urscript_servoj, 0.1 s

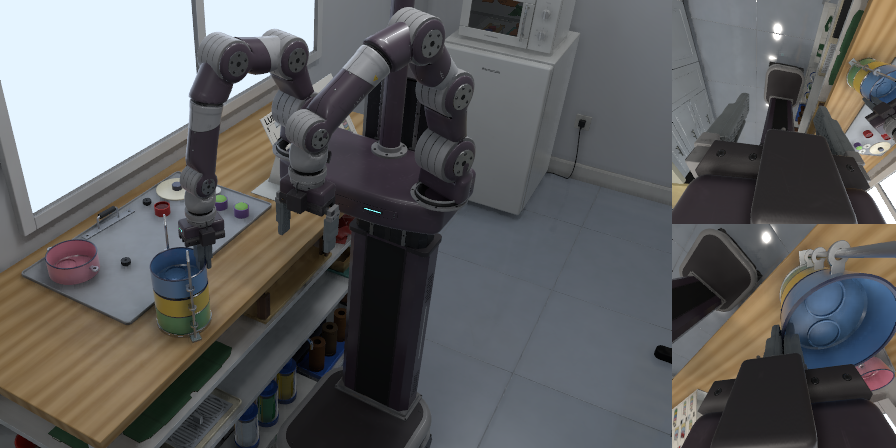R joints 13 20 47 102 -1 10 -74, 359 -259 152, 2 -1 -100, 88 -48 2, 7. L joints -21 10 16 98 0 55 21, 410 58 387, 0 0 -100, 0 -100 0, 94. Torso joints 880. Base. Camera 1352 652 1174, -72 -41 -56, -51 86 4
servoj([0.2303, 0.3435, 0.8197, 1.7771, -0.0114, 0.1811, -1.2861]) # right
rq_move(236) # right
servoj([-0.3592, 0.1813, 0.2777, 1.7189, -0.0004, 0.9641, 0.3594]) # left
rq_move(0) # left
set_torso([0.880])
set_base([0.000, 0.000, 0.0000])

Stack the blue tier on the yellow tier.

servoj([0.2322, 0.3589, 0.8273, 1.7669, -0.0136, 0.1654, -1.2859]) # right
rq_move(255) # right
servoj([-0.3594, 0.1830, 0.2773, 1.7173, -0.0005, 0.9650, 0.3597]) # left
